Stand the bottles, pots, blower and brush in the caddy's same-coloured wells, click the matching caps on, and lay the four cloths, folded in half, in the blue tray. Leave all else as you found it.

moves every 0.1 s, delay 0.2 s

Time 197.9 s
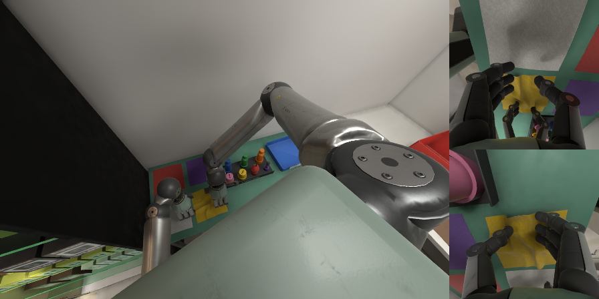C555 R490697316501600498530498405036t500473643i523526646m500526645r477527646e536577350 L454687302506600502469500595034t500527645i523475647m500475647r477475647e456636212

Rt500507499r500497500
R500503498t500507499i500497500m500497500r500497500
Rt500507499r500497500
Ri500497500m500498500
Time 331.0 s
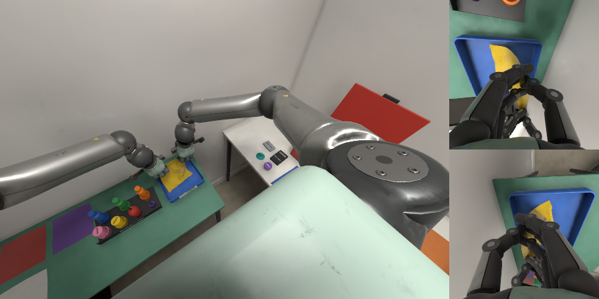C555 R447669357475596515554526420000t500494645i523494643m500508649r477494644e537579348 L423669340494596527441474576000t500503645i523507644m500489649r477503644e389565265

R495507506 L495507506
R495507506 L495506506
R495507506501500499500 L495507506
R495506506 L495507506500500501500
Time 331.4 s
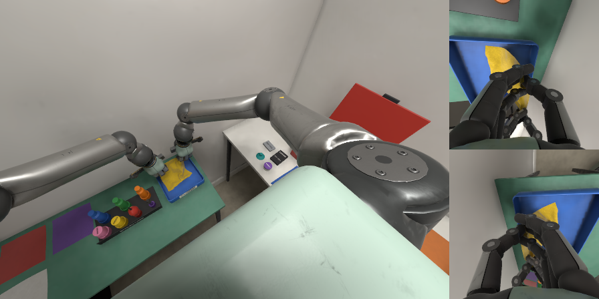C555 R445672361475596515554526420000t500494645i523494643m500508649r477494644e534580347 L421672343494596527441474576000t500503645i523507644m500489649r477503644e391567266

R495506506 L495507506
R495507506 L495506506
R495507506 L495506506
R495506506 L495506506
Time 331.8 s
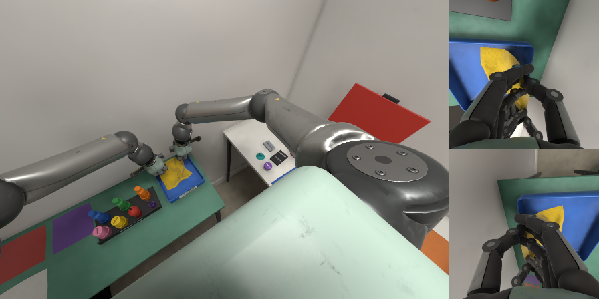C555 R443675364476596515554526420000t500494645i523494643m500508649r477494644e531581346 L419676346493596527441474577000t500503645i523507644m500489649r477503644e394569268

R495506505 L495507505
R496505504 L495506504
R497504504 L497504503
L499501502
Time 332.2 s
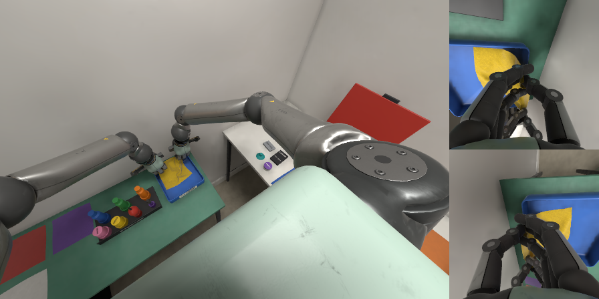C555 R440679367476596515554526420000t500494645i523494643m500508649r477494644e527583345 L416679349493596527441474576000t500503645i523507644m500489649r477503644e396572269

hold
hold
hold
hold
R502500496 L502500496
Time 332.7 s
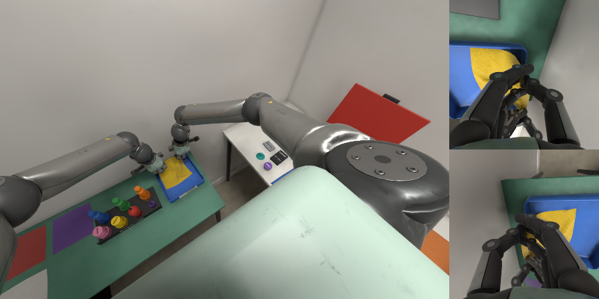C555 R440680368476596515554526420000t500494645i523494643m500508649r477494644e526583345 L416680350493596527441474576000t500503645i523507644m500489649r477503644e397572270

R505502493501500499500 L504502493500500501500
R507503491 L506503490
R507503491501500500500 L507503489500500501500
R507503490501500500500 L507503490500500501500
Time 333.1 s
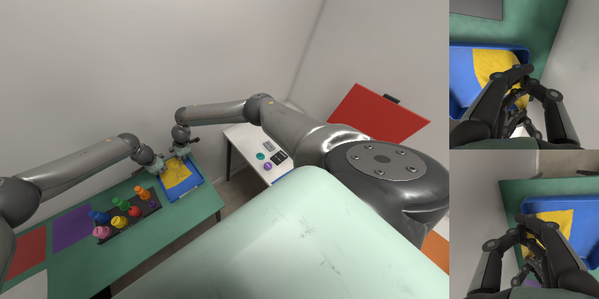C555 R441681366477596516555526420000t500494645i523494643m500508649r477494644e527583345 L417681349492596527441474576000t500503645i523507644m500489649r477503644e397573270

R507504490 L506504490500500501500
R506504490501500500500 L506504490500500501500
R506505490501500500500 L506505490500500501500e502501501
R506505491 L506505491500500502500
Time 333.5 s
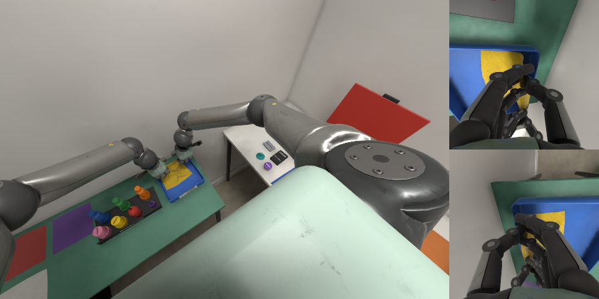C555 R443682363477596517555527421000t500494645i523494643m500508649r477494644e529585345 L419682345491596527442473576000t500503645i523507644m500489649r477503644e396574269

R506505491501500500500 L506505491
R506505491 L507505491500500501500
R506505491501500500500 L506505491500499501500
R506505491 L506506491500500501500
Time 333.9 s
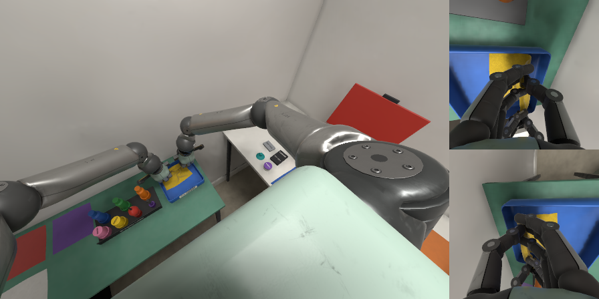C555 R446685359477596518555528421000t500494645i523494643m500508649r477494644e532586344 L422685341489596527442472577000t500503645i523507644m500489649r477503644e396575268

R506506491501500499500 L506506491500500502500
R505506492 L505506492
R504506492501500500500 L505506493
R505506493 L504506493
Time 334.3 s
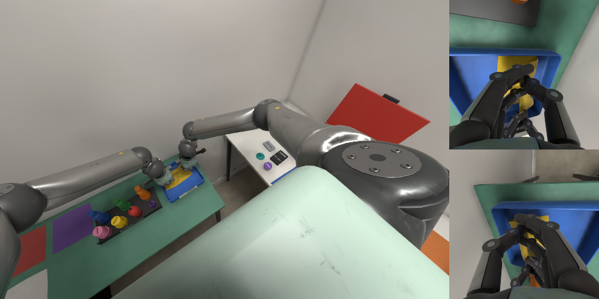C555 R449688356478595519555529422000t500494645i523494643m500508649r477494644e534588344 L425688338487595527442471576000t500503645i523507644m500489649r477503644e397576268

R505506494 L505506493
R504506494501500499500 L504506494
R503506494 L504506494
R503505495 L503505494
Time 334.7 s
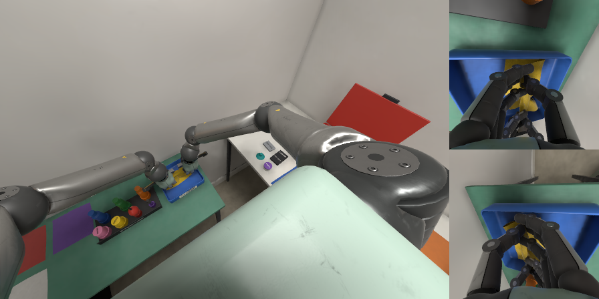C555 R450691353478595520555530422000t500494645i523494643m500508649r477494644e535590343 L426691336487595527442471576000t500503645i523507644m500489649r477503644e397578268

R503505495 L503504495
L502502497
hold
hold
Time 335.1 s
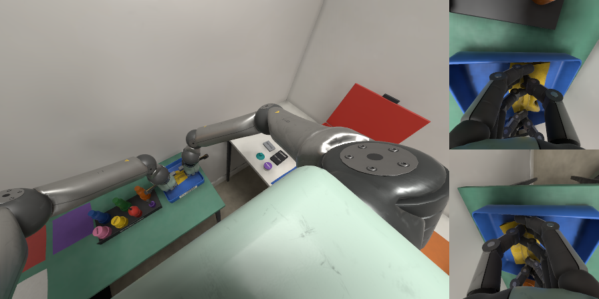C555 R452694351478595521555530422000t500494645i523494643m500508649r477494644e535591342 L428694334487595527442471576000t500503645i523507644m500489649r477503644e398580267

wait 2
R502499497498500498500 L502499497498500499500
R503499495496500497500 L503499495496500497500
R503500495496500497500 L504500495495500497500
R504500494496500497500m500485494 L503500495496501497500t500489494
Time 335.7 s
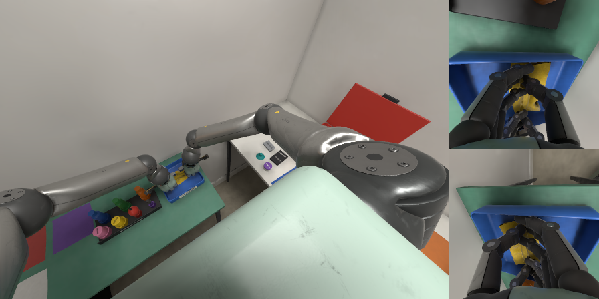C555 R452694351479596520555529422000t500494645i523494643m500508649r477494644e535591342 L428694334487596527442471576000t500503645i523507644m500489649r477503644e398580267

R503499495497500497500t500506496i500506501m500491495r500505501 L503499495497501497500t500495496i500494501m500510496r500495501
R501499496498500498500t500496499i500516503m500501497r500515503 L501499496t500507499i500484503m500501497r500486502
R501499497t500489500i500521503m500508498r500520503 L501499497499500499500t500515500i500484502m500495498r500482502
R502499497499500499500t500487501i500518502m500509498r500518502 L502499497498500499500t500516501i500482502m500494498r500484502
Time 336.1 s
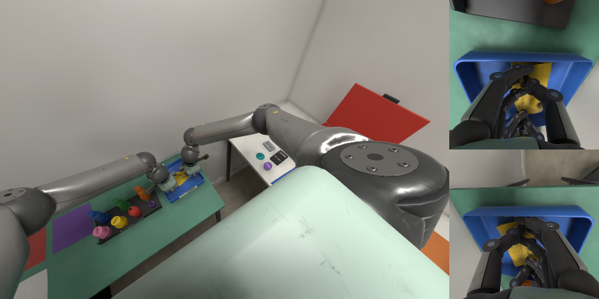C555 R453694349484598514556521420000t500494645i523494643m500508649r477495644e533591342 L429694332492598520442479579000t500503645i523506644m500489649r477503644e398580268

R502499497498500499500t500488501i500512501r500512501 L502499497t500514501i500487501m500494499
R502499497t500494501m500504500 L502499497499500499500t500507501
R502499497499499499500t500498500 L501499497499500499500t500502500
R502499497499499499500i500501500 L501499497499500499500r500499500
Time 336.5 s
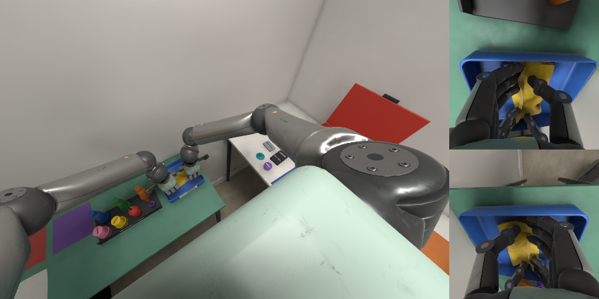C555 R454694348485598512557518420015t500483645i523514646m500516646r477514647e532591342 L430694331493598518442482579014t500517645i523487646m500484646r477485646e399580268

R501497497499500499500 L502497496499500499500
R502495496 L502495496
R502493495 L503493496
R504493496 L503492495
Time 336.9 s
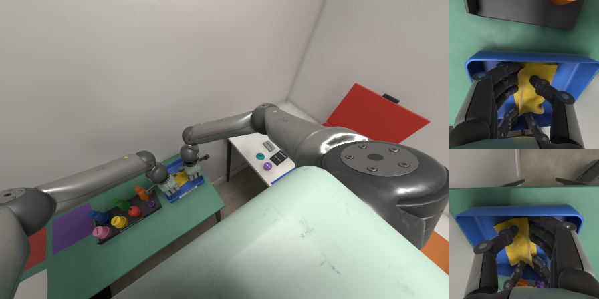C555 R455694347486599510557516420018t500481645i523517646m500517647r477517647e532591342 L431694330495599516441484579018t500519645i523483647m500483646r477483647e399580268

R503492496 L503492495
R503491495t500498500i500502500m500502500r500502500 L503492495t500502500i500498500m500498501r500498500
R503490495t500495500i500505500m500505500r500506500 L502491495t500505500i500495500m500495501r500494500
R503489495500500501500t500491500i500509500m500508500r500509500 L502489495501500500500t500508500i500492500m500492500r500491500
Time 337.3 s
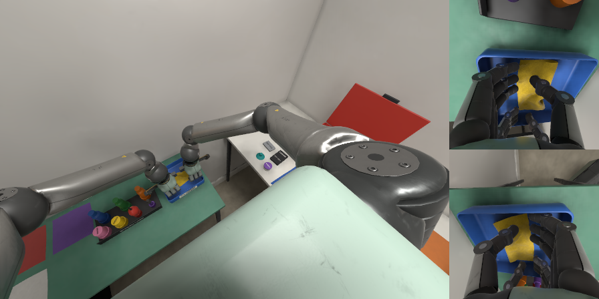C555 R456691346486599510557516420018t500481645i523517646m500517647r477517647e534590343 L432691328495599516441484579018t500519645i523483647m500483646r477483647e397579267

R504485494500500502500t500490500i500509500m500509500r500510500 L503485494502500500500t500509500i500491500m500491500r500490500
R505481493500500502500i500507500 L504481493502500500500t500507500r500493500
R506478493501500503500 L505478491503500499500
R506477492501500503500 L505477490503500499500
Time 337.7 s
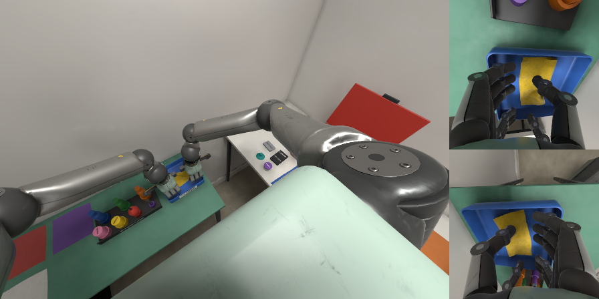C555 R457686343485598510557517420031t500475645i523524647m500524647r477524647e537588344 L433686326495598517441483579031t500525645i523476647m500476647r477476647e394576266

R506479492500500502500e509490505 L504479492502499500500e492487497
R504482494500500502500e507491504 L504482494502499500500
R503487496e505494503 L503488495
R503492496500500501500 L502492496501500500500
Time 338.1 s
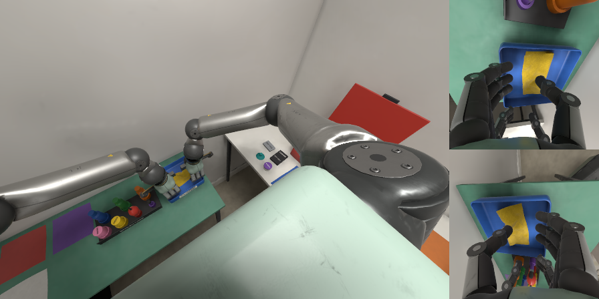C555 R460677341481598511556520420039t500470645i523528647m500528647r477528647e543585346 L435677323496598521441480578039t500529645i523472647m500473647r477472647e389572264

R501496497
R500498498
L500499499
hold
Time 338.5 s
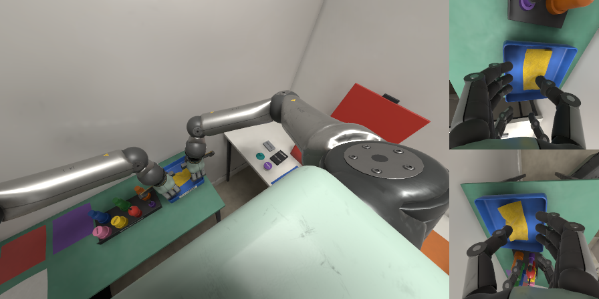C555 R460673340479597511556521420040t500470645i523528647m500528647r477528647e545583347 L436673322496597523440479578039t500529645i523472647m500473647r477472647e388570263

hold
B497506500
B493517500
B488530499
L497498494 B484541499
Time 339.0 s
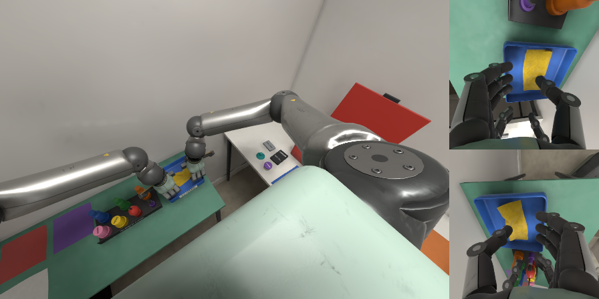C555 R460673339479597510556521420040t500470645i523528647m500528647r477528647e545583346 L436673321495597523441479578039t500529645i523472647m500473647r477472647e387569263

B480549500
B477555500
B476558500
B476557499
